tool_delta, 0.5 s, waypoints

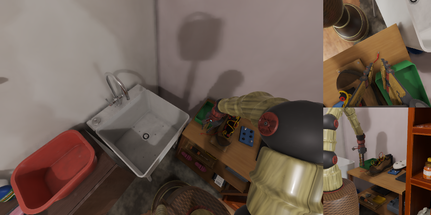R 326 773 364, 0 100 -1, -45 1 89, 22. Base. Head 39 54. Camera 847, 0 81 59, 100 0 0

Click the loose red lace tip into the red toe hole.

R501501529499500527500 B500500500 E500500
